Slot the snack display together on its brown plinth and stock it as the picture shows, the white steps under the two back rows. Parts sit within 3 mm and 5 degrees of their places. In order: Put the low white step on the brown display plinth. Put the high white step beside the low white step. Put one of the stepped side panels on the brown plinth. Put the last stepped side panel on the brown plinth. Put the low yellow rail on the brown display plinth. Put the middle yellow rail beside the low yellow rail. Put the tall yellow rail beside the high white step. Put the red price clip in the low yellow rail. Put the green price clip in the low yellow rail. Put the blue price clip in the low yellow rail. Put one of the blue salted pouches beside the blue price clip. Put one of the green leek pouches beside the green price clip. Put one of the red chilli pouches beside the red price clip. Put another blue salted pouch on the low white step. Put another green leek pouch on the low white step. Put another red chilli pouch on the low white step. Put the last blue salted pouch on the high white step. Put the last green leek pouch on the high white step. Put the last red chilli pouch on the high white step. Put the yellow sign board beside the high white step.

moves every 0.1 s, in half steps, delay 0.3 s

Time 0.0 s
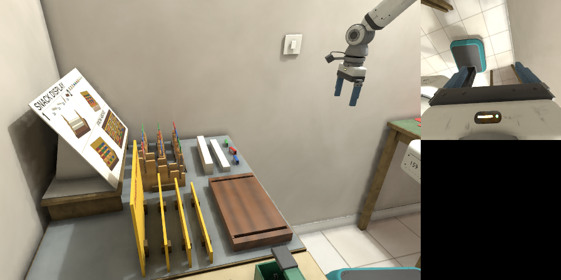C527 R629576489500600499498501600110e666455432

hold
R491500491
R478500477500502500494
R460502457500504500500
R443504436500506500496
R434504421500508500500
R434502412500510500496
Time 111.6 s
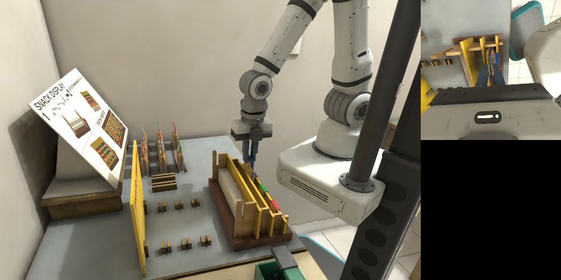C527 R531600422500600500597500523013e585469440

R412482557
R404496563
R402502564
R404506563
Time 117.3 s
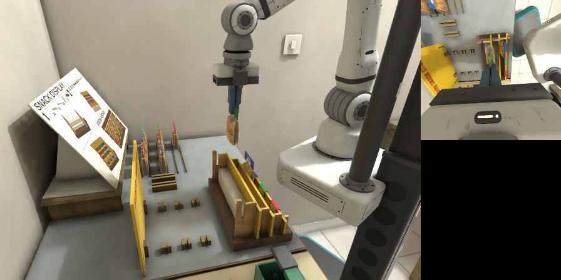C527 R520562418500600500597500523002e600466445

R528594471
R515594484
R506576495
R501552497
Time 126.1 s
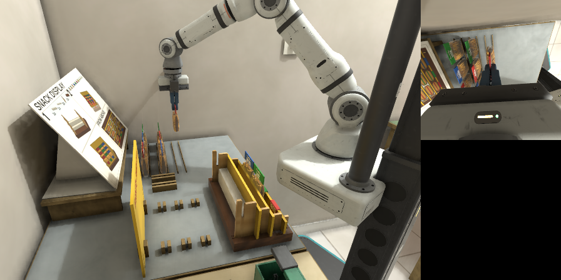C527 R468583494500600499597500523002e549489468

R557474411
R557474411
R559474410
R559474410
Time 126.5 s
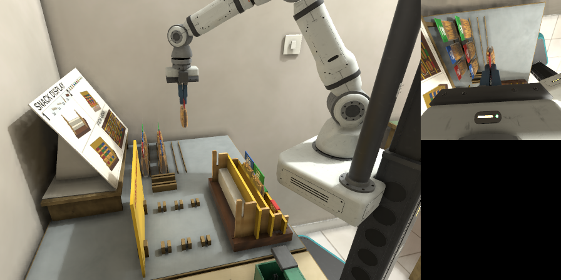C527 R478576479500600499597500523002e559481461

R559474410
R557474411
R559474410
R559474410
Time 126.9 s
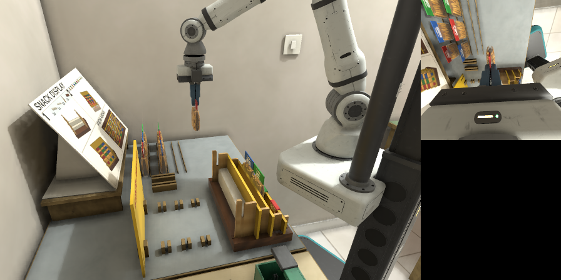C527 R490570460500600500597500523002e572473453

R559474410
R556474409
R556474409
R558474408
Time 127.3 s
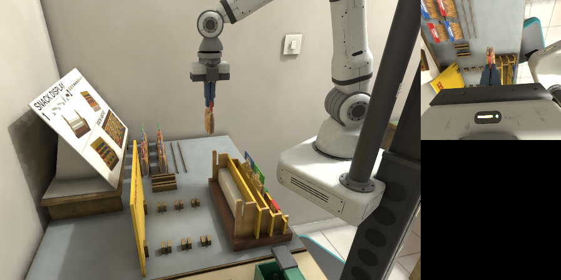C527 R504564440500600500597500523002e588468447

R559474410
R559474410
R558474408
R558474408
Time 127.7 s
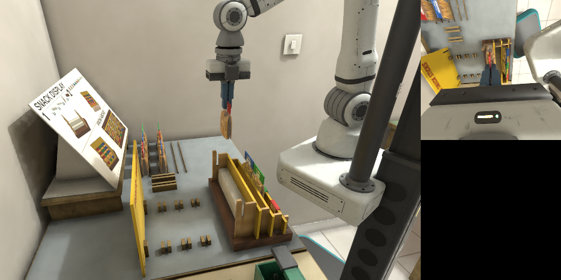C527 R516559421500600500597500523002e599466445

R556476409
R557484411
R553514415
R546548425
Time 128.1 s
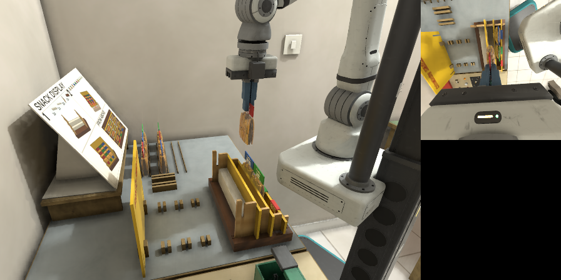C527 R528554403500600500597500523002e605466445

R533580444
R520596464
R510600480
R506594488
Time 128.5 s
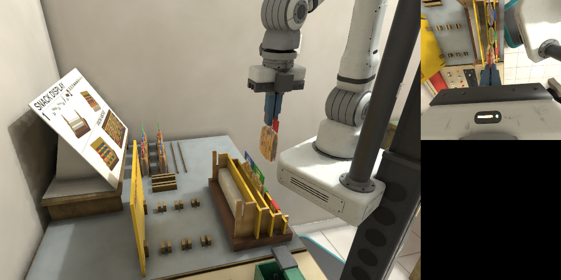C527 R538562388501600500597499523002e603466442

R502572495
R502548499
R500524500
R500508500
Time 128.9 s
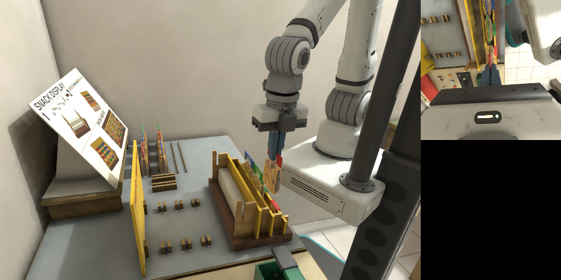C527 R540581385501600500597499523002e595468435

hold
hold
R500504500
R500512500
R500520500
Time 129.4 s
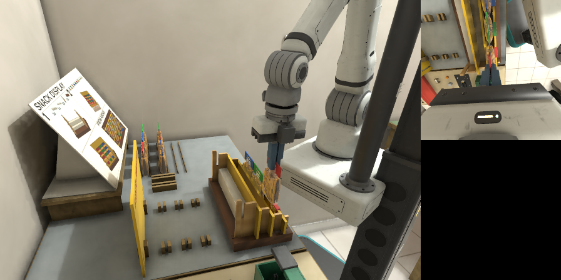C527 R540584385501600500597499523002e594468433

R500528500
R500538500
R500548500
R500552500
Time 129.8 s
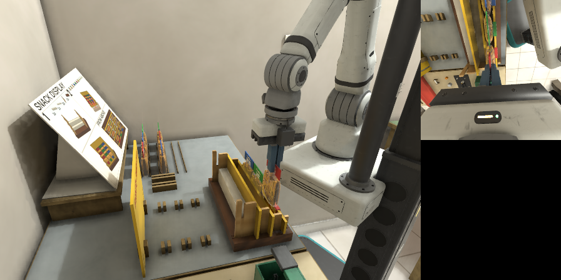C527 R540587385501600500597499523002e592469432

R500550500
R500542500
R500532500
R501518502
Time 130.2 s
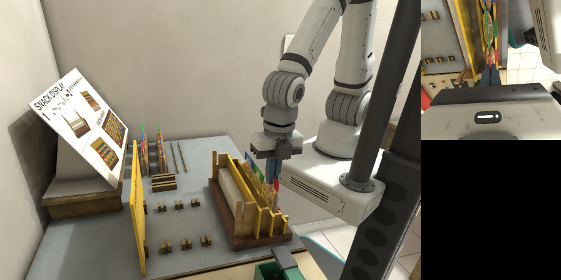C527 R540597385501600500597499523002e586471427

hold
hold
R500500500
R500500500500500500514
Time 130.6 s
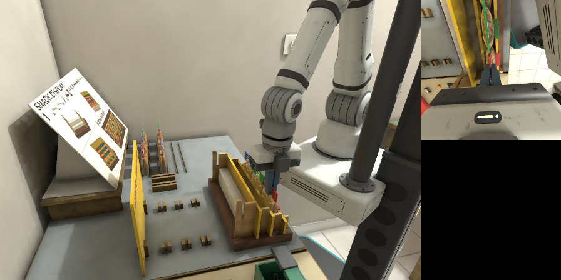C527 R540603385501600500597499522002e583472424

R500500500500500500511
hold
hold
hold
hold
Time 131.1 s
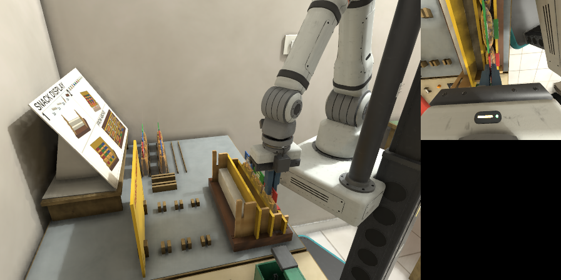C527 R540603385501600500597499522012e583472424

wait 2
R500482500
R496462502
R483450515
R464452532
R442466550
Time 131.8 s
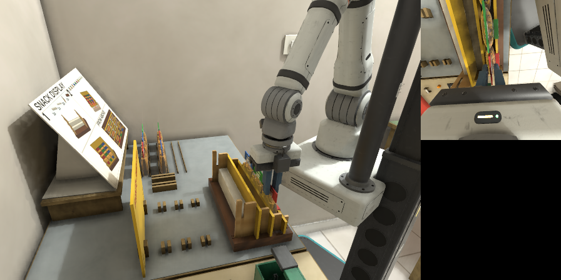C527 R540600385501600500597499522013e586471426

R426480564500500500505
R418490570
R417494573
R417498573
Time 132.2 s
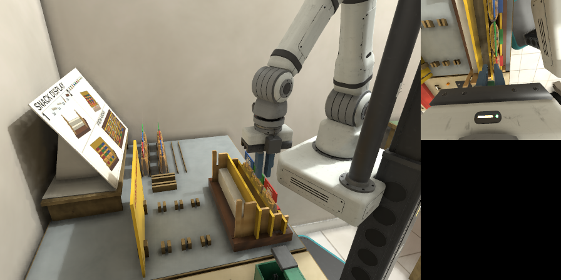C527 R531592392501600499597499522013e585470432

R417500573
R419502572
R419504572
R419506572
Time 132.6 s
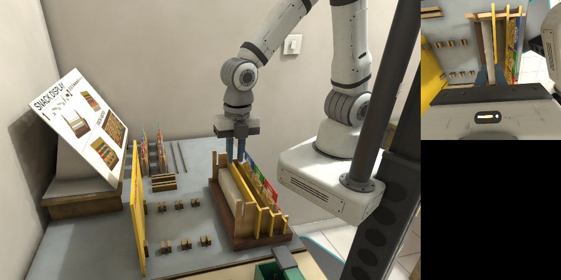C527 R514591407501600499597499522018e577472435

R416506571503500501505
R416506571
R419506572
R419506572
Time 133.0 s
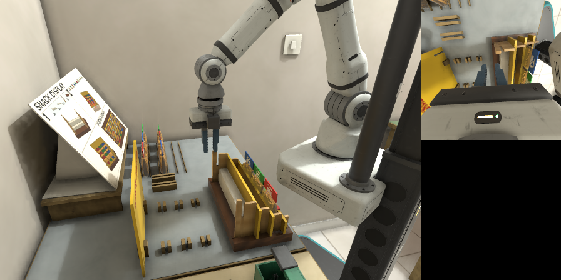C527 R497592422501600499597499523018e566476439

R419506572
R418508570
R420510569
R424512565
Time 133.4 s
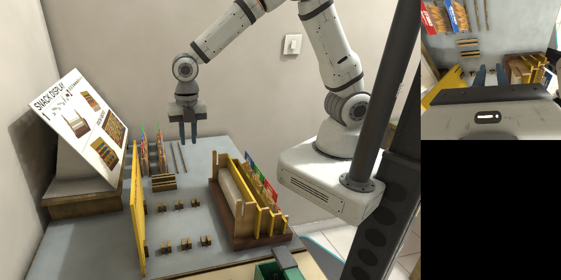C527 R480593436501600499597499523023e554483444

R433514559
R450516544
R469516528
R485508511
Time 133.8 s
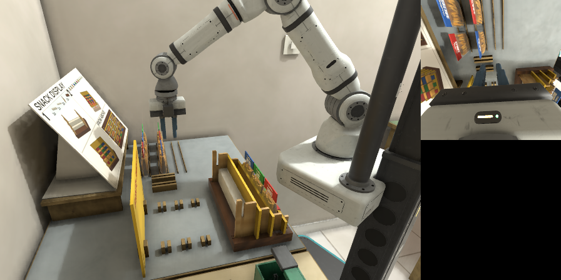C527 R464595450501600499597499523023e543492450

R495502504
hold
hold
R500518500
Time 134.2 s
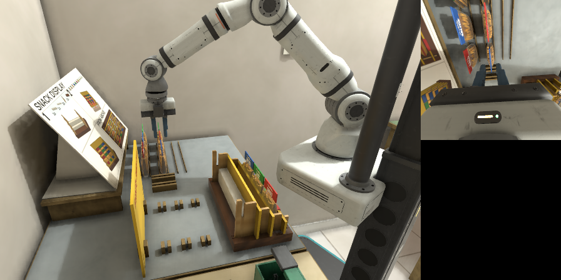C527 R458597455501600499597499523023e539495452

R500536500
R500548500
R500546500
R500540500
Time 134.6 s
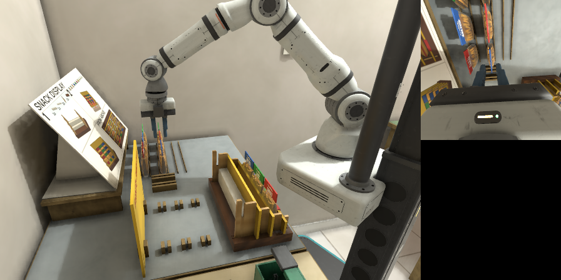C527 R458600456501600500597499523023e538497452

R500534500
R500518500
R502506499
hold
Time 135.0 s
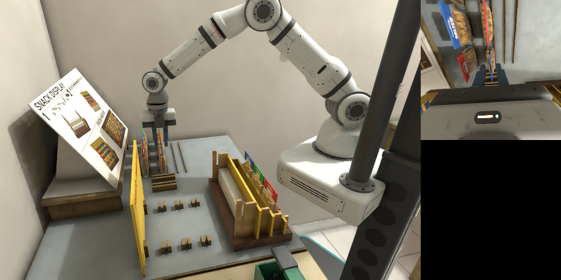C527 R458609456501600500597499523023e535500452

R500500500500500500477
hold
hold
hold
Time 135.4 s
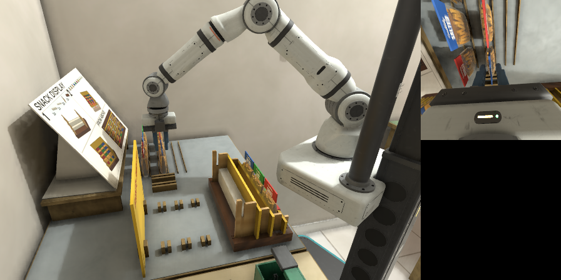C527 R458610456501600500597499523023e535500452

hold
hold
hold
hold
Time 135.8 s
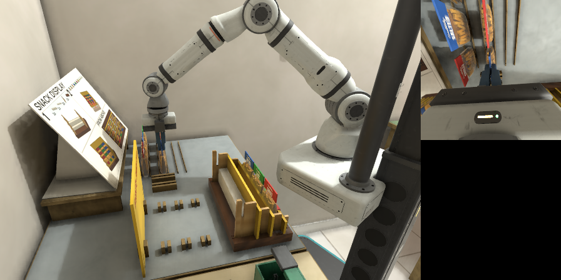C527 R458611456501600500597499523002e535501452

R500482500
R502460499
R505432497
R511416495
R519406489
R530404484
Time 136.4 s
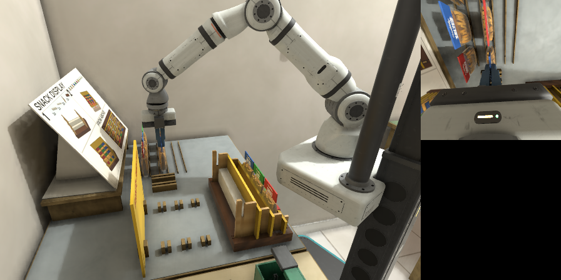C527 R458603455501600500597500523002e538497452

R543408475
R556418469
R568432461
R577444457
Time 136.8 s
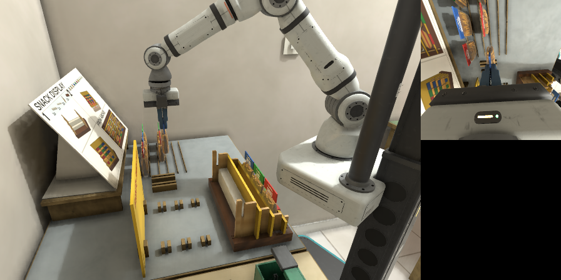C527 R464584452500600500597500523002e548487450

R584456453
R588468452
R591478448
R591486448
